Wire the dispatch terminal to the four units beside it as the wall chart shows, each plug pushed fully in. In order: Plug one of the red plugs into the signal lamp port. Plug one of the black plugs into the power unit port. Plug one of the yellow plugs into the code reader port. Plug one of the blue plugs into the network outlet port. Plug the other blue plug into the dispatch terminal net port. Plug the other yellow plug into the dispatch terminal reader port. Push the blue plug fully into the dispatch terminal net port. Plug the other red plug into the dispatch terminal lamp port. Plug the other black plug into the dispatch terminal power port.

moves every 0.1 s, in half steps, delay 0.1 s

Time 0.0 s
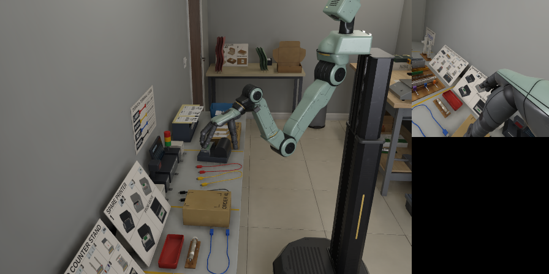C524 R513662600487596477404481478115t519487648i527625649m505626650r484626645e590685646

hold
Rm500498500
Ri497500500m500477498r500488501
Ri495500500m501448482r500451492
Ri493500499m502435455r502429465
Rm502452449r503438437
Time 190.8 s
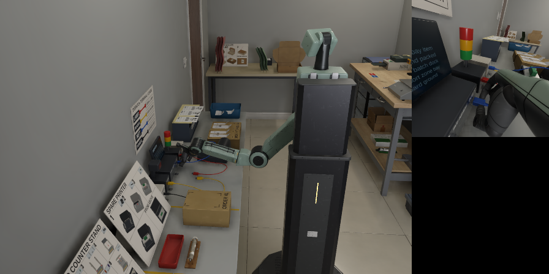C524 R456757740453588508508495600006t520538628i525573630m508554576r486552567e568720684

hold
hold
R500500500
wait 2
R499500498497504495500t500496501i500504501m500500501r500499501
R499500498495510491500t501495501i499506501m500499506r500498506
R499498498493514488500t502496501i499505500m500498509r500497508
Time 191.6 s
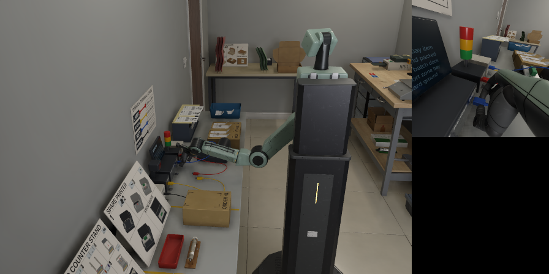C524 R456757740455589508511496599009t520537628i524575631m508554576r487552568e565718684

R498498496492514486500t502499500m500498509r500497508
R496494497495512487500m500500507r500499506
R499496498496510489500m500500505r500500504
Rr500500503
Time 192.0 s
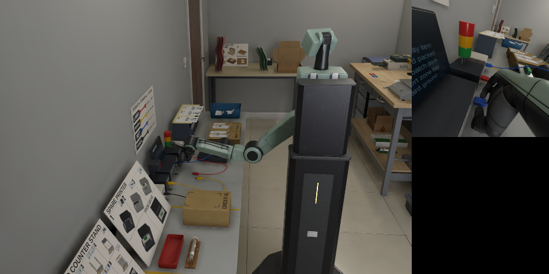C524 R456757740464593508520499598012t522534628i524578630m508552587r487549577e558711685

hold
Rm500500501
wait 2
Rt500503500i500497500
Rt500505500i500495500
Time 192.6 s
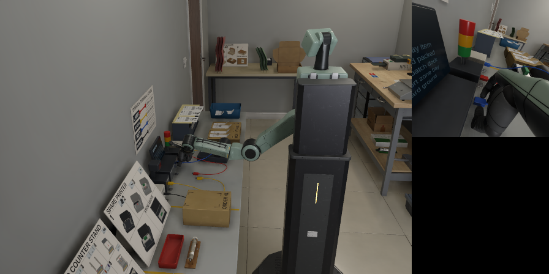C524 R456757740466594508521500598011t522535628i523578630m508552589r487548579e557710685

hold
Ri500495500
Ri500495500
Rt500501500i500501500
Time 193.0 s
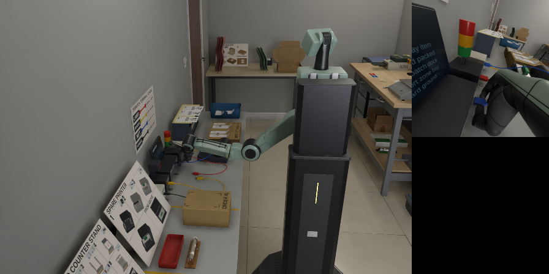C524 R456757740466594508521500598004t522539629i524573631m508552589r487548579e557710685

Rt500502500i500501500
Rt501505497i501492496m500500499r500500499
Rt502512493i503484492m500500496r500500496
Rt503518490i505479488
Rm500500496r500500496
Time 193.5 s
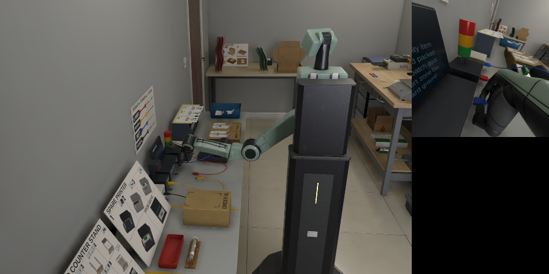C524 R456757740466594508521500598002t522541628i524571630m508552588r487548578e557710685

Rt502519490i504480489m500500496r500500497
Ri504480488m500500496r500500497
Rm500500496r500501497
Rt502519489m500500496r500501497
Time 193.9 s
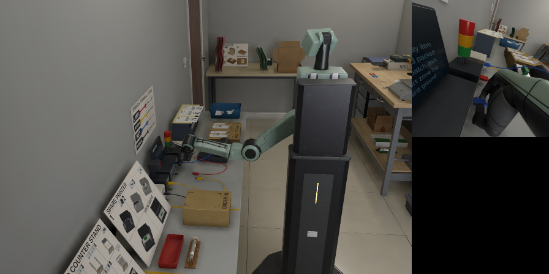C524 R457757740466594508522500598001t523541628i525571631m508552582r487548573e557710685

hold
R497498499i503480487m500500496r500501497
R495498498
R493496499
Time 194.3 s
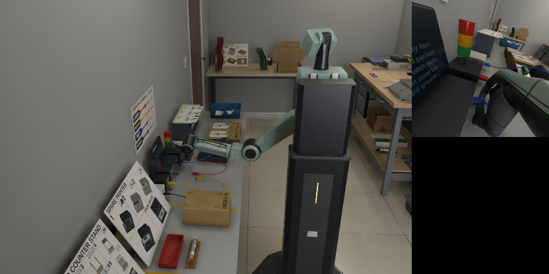C524 R457757740466594508522500598001t523541628i525571631m508552578r487550570e557710685

R490496499m500502499r500501498
R488496500
R490500499
R490500499
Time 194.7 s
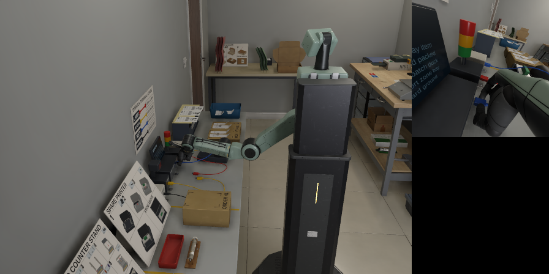C524 R456757740466594508522500598002t520541628i525571631m508554576r487551567e556709685

R490496499
R490496499
R490500499
R490498499
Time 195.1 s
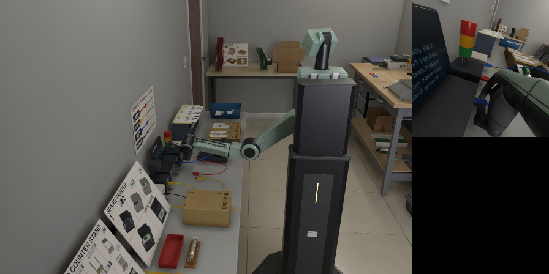C524 R455757740466594508522500598002t520542627i525571631m508554576r487551567e556709685

R490496499t506518490i504479487r500501500
R488496500
R487498498
R487498498
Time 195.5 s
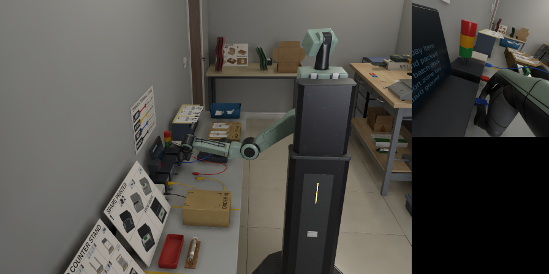C524 R455757740466594508522500598002t520541627i524571631m508554576r487552567e555708685

R488496500
R488496500
R486496499
hold
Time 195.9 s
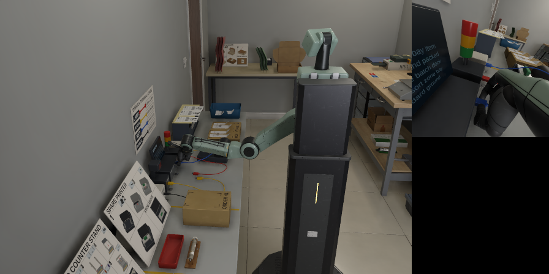C524 R455757740466594508522500598002t520541627i524571631m508554576r487552567e555707685

hold
R488498500
R493498499
R497498499
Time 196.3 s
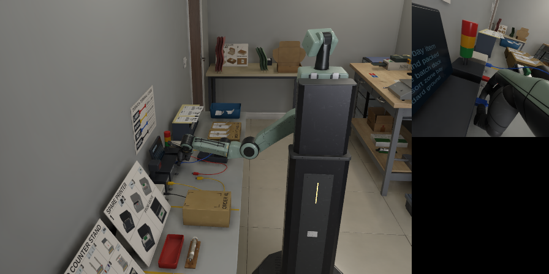C524 R455757740466594508522500598002t520541627i524571631m508554576r487552567e555708685

R500498500
R502500499
hold
hold
Rt502510495i502489494
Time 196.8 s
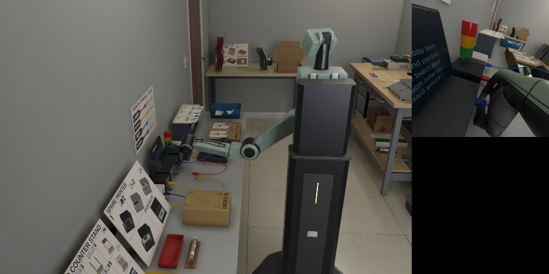C524 R455757740466594508521500598003t520541628i524571631m508554576r487552567e556709685

Rt499500500i500499500
Rt500499500i500501500
hold
R500500500t500499500i500501500
Rt500499500i500501500
R503500501t500498500
R506500499
R506500499t500499500
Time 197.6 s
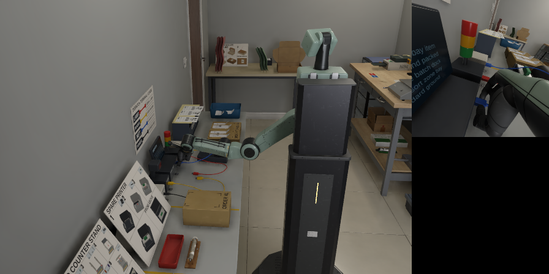C524 R455757740466594508521500598006t520538628i524573631m508554576r487552567e556709685

R504498500t500501500
hold
hold
Rt501501500i500501499m500499505r500498505
R500500500m500499506
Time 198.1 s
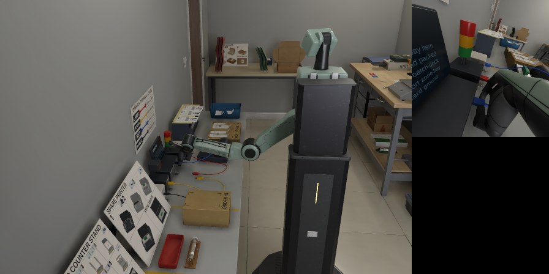C524 R456757740466594508521500598006t520539628i524573631m508554576r487552567e557710685

Rm500499505
R502492499t501497500i500504500r500499502
R508476498t501492502i499506500m500499504r500499504
R514460497t501493501m500499506r500499505
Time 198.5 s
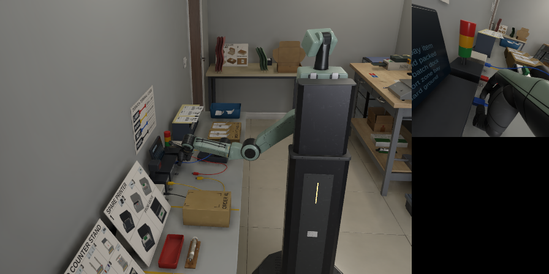C524 R456755740466594508521500598007t521538628i524576631m508553582r487550573e557710685

R519448497t501496501m500500506r500499505
R519442497m500500504r500500504
R519440497
R512444498
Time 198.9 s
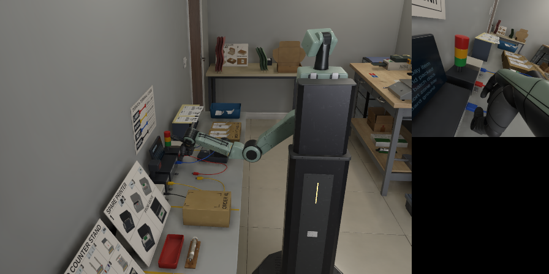C524 R460744739465593508521500598014t522532629i523580631m508552588r487549578e559712685

R506456499m500500501r500500501
R502472499
R500488500
hold
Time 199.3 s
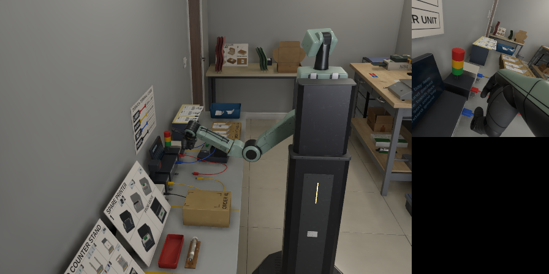C524 R461735738466594508521500598014t522532629i523580631m508552589r487549580e558711685

hold
B496500500
B486500500
B472500499
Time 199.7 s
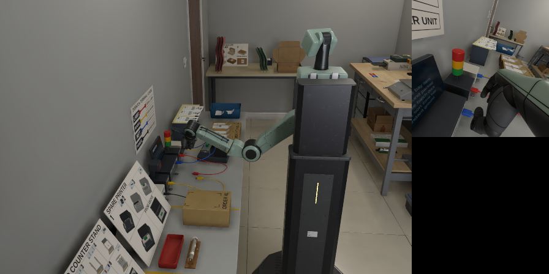C524 R461736738466594507521500598015t522532629i523580631m508552589r487549580e557711683

B461500500
B454500500
B454500500
B459500499
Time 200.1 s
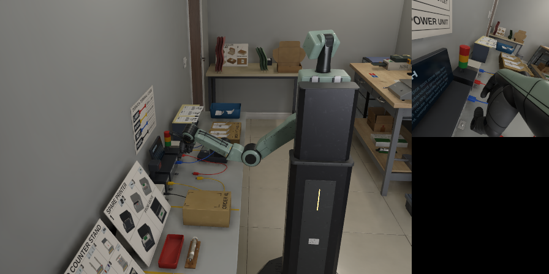C524 R459735720466594508522500598015t522532629i523580631m508552589r487549580e555711664

B470500499
B484500500
hold
hold
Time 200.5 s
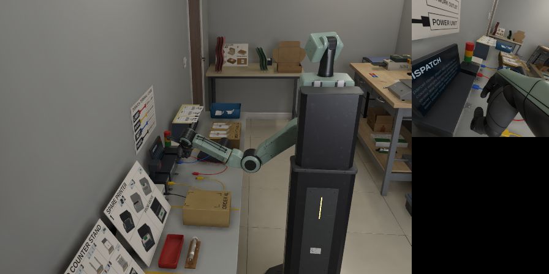C524 R457735709466594508522499598015t522532629i523580631m508552589r487549580e554711656

hold
hold
hold
hold
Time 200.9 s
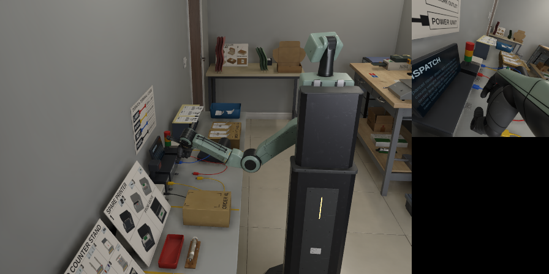C524 R457735710466594508522500598015t522532629i523580631m508552589r487549580e554711656

hold
R518506504500502500500
R537514505500506500500
R554522507500510500500
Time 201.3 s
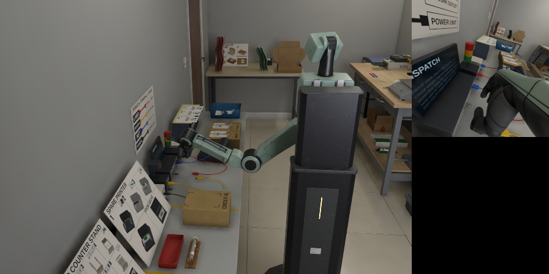C524 R460736710466594508523500597015t522532629i523580631m508552589r487549580e557714656

R568526511500512500500
R580532513499514498500
R585534513499516498500
R579532511499516498500
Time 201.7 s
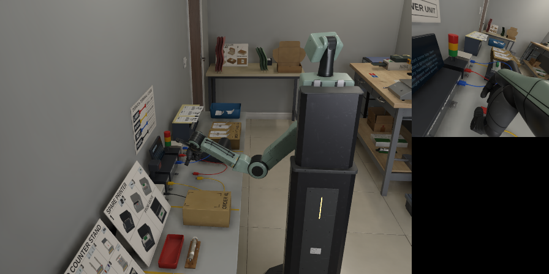C524 R476742713467594511532500595015t522532629i523580631m508552589r487549580e568723655

R568528511499512498500
R550520509499510498500
R535514506
R518508504500504500500
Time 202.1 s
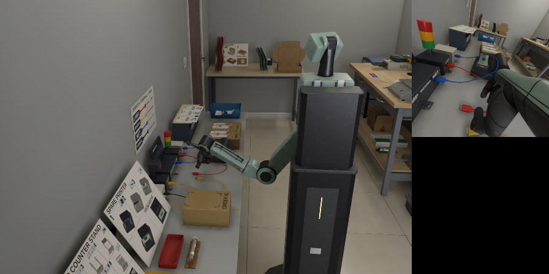C524 R489748715468594513540501592015t522532629i523580631m508552589r487549580e575728654

hold
hold
hold
hold
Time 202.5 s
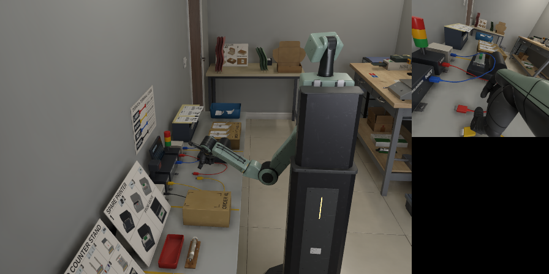C524 R491749715468594514541501591015t522532629i523580631m508552589r487549580e576729654

hold
hold
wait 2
R488516502i500501500
R474534507
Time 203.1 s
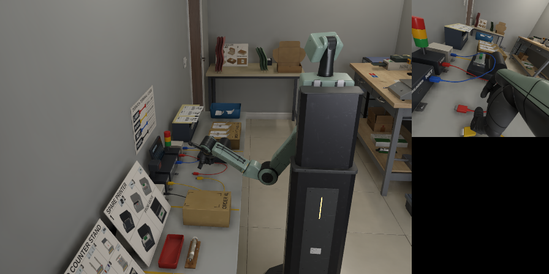C524 R489750716468594514541500591015t522532629i523580631m508552589r487549580e575728655

R466548512502502499500
R466550512
R473542508500502500500
R483532507
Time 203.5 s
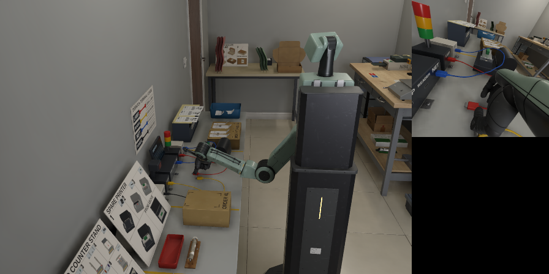C524 R482760718470594515543500590015t522532629i523581631m508552590r487549580e571726656

R491526505
R493522504
R496514502
hold
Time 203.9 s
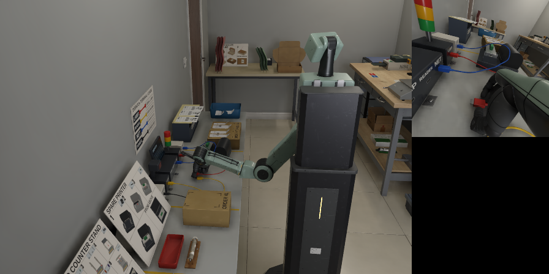C524 R481765719469594515543500590015t522532629i523581631m508552590r487549580e570725656

hold
R500500500
hold
hold
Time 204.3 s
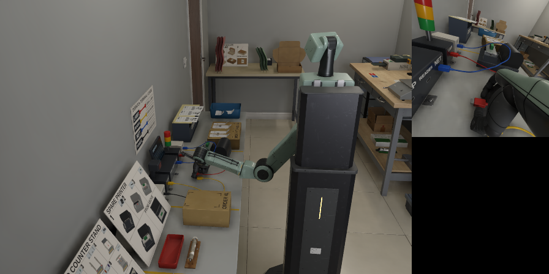C524 R481765719469594515543500590015t522532629i523581631m508552590r487549580e570725656

Rt500499500
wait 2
Rt500504500i500496500
Rt500505500i500495500
Ri501495500
Ri501495500
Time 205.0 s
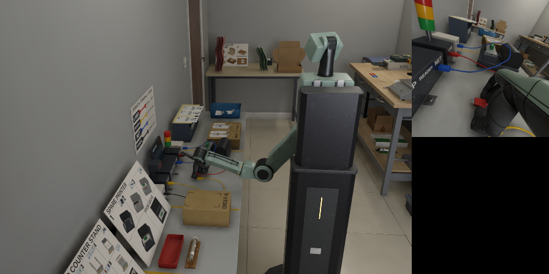C524 R481765719469594515543500590010t522535629i523577631m508552590r487549580e570725656

Rt500501500i501495500
Rt500501500i500495500
Rt500502500i500495500
Rt500502498i500497498
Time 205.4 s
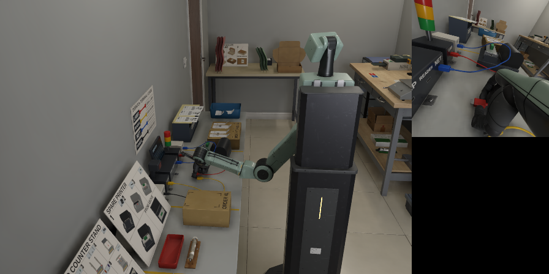C524 R481765719469594515543500590006t522537629i524572631m508552590r487549580e570725656

Rt501510495i502490494m500500497r500500497
Rt502518490i503484489m500499496r500500496
Rt503520490i504482489
Rt502521490i504480489m500500496r500500497
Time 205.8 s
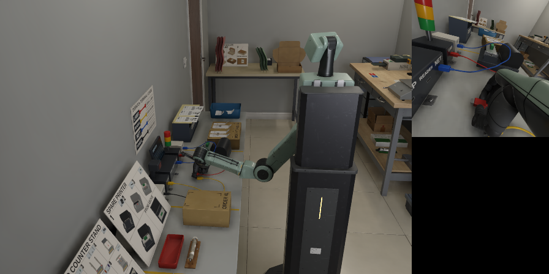C524 R481765719469594515543500590004t523538628i524571630m508552586r487549577e570725656

Rm500500496r500500497
Rm500500496r500500497
Ri504480488m500500496r500500497
R505492502m500500496r500501497
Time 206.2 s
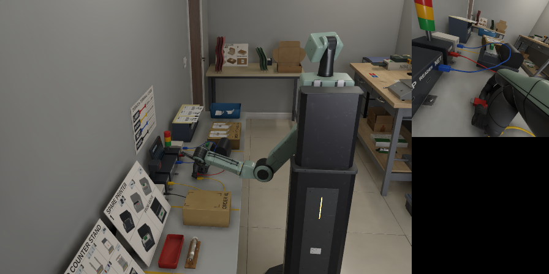C524 R481765719469594515543500590003t523539629i525571631m508551582r487549573e570725656

R512480505500498500500
R530476513500494500500m500501497r500501497
R551484522500490500500
R565494528500486500500m500501498r500501497
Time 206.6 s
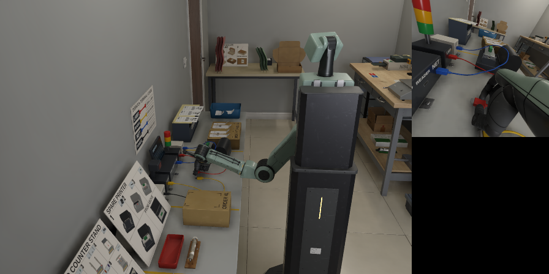C524 R485761721469594514540500592003t523539629i524571631m508552578r487550570e576729657

R569496531500486500500m500502498
R570498528500488500500
R571500521500492500500
R572500515
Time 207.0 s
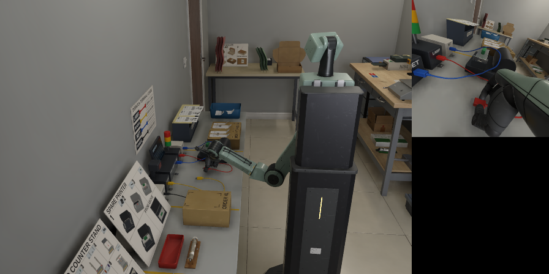C524 R501760727468594510531500595005t523539629i524571631m508554575r487551567e590735656

R573500513
R565502510
R551504506
R525508504
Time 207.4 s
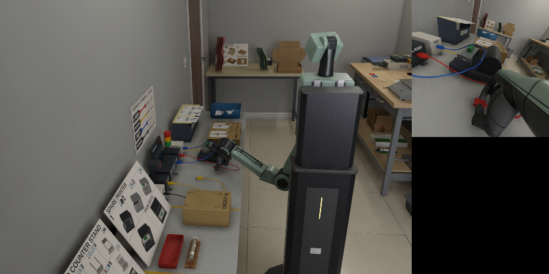C524 R515761729467594510530500595005t523539629i524571631m508554575r487551567e600739654

R496514500
R476516497
R471514497
R479512500
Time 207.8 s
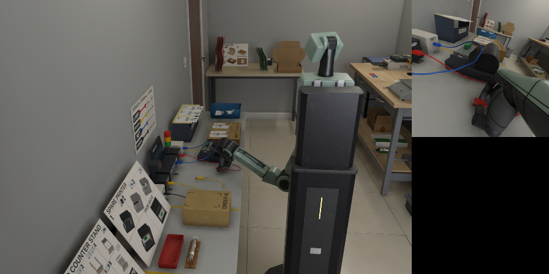C524 R514764729468594510530500595005t523539629i524571631m508554575r487551567e599739654

hold
hold
R499498498
hold
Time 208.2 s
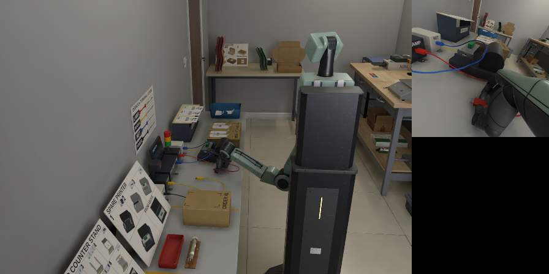C524 R512765729468594510530500595005t523539629i524571631m508554575r487551567e598738654

Rt500511495i502489494
Rt501500500i500499500
Rt500499500i500501500
hold
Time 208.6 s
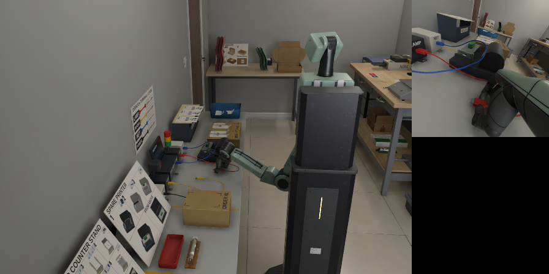C524 R512765729468594510530500595005t523538629i524571631m508554575r487551567e598738654

Rt500499500i500501500
Ri500501500
Rt500499500
Rt500499499i500501499
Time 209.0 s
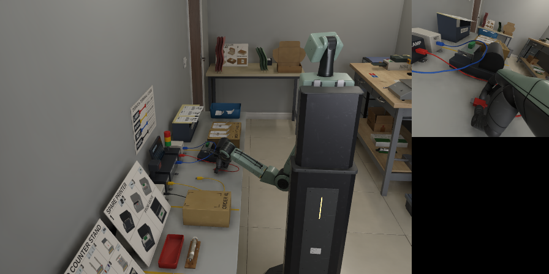C524 R512765729468594510530500595008t523536629i524573631m508554575r487551567e598738654

hold
hold
Rm500500501r500500501
hold
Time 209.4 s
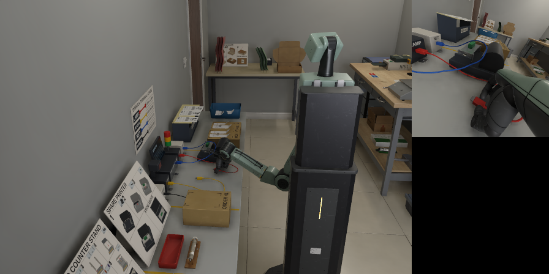C524 R512765729468594510530500595009t523536628i524573630m508554575r487551567e598738654

hold
R508480498t499496500i499506500m500499503r500499503
R513458495500498500500i499507500m500499507r500499506
R512442484500496500500r500498508
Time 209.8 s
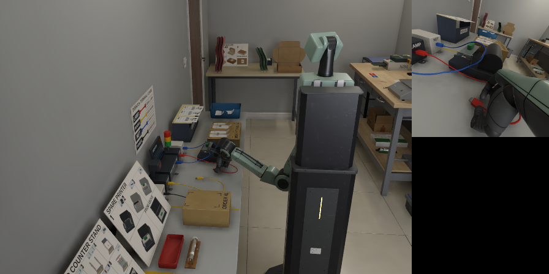C524 R514760728467594510530500596014t523533628i523578630m508553579r487550571e598739654

R503438469500494500500t500500501i500502500m500500507r500499507
R475450445501486502500m500499506r500499505
R447468428501480502500m499499506r500500503
R436484424498478501500
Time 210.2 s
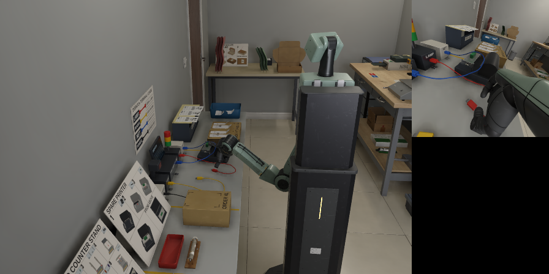C524 R509749717466594508520499598015t522532629i523580630m508552588r487549578e596738652

R437492430499480503500r500500501
R451498444499484503500m500500501
R468498463499488503500
R483498482
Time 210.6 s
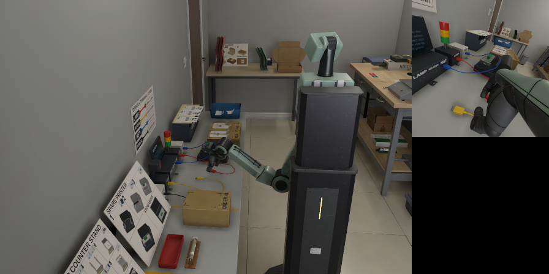C524 R498748705464593504508499600014t523533629i523580630m508552590r487549579e593737650

hold
hold
hold
hold
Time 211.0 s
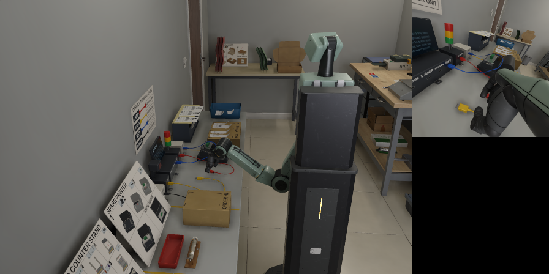C524 R497748704463593503508500600014t523533629i523580630m508552590r487549579e592737649

hold
hold
hold
hold
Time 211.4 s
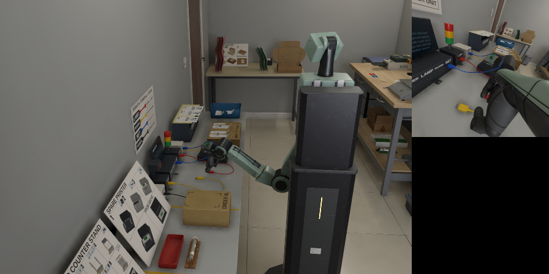C524 R497748704463593503508500600014t523533629i523580630m508552590r487549579e592737650

hold
hold
hold
hold
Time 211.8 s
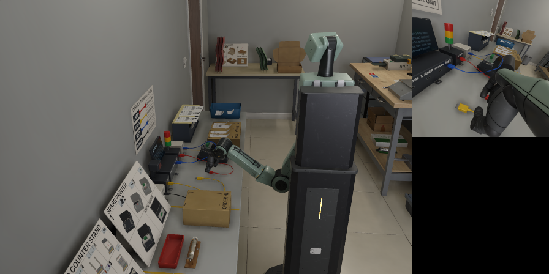C524 R497748704463593503508500600014t523533629i523580630m508552590r487549579e592737649

hold
hold
hold
hold
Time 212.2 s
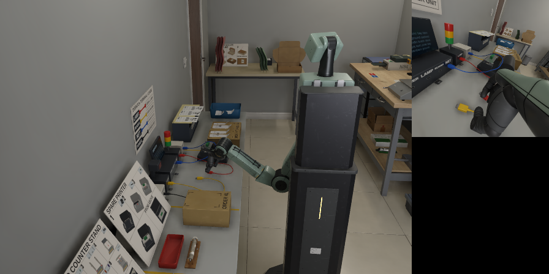C524 R497748704463593503508500600014t523533629i523580630m508552590r487549579e592737649

hold
hold
hold
hold
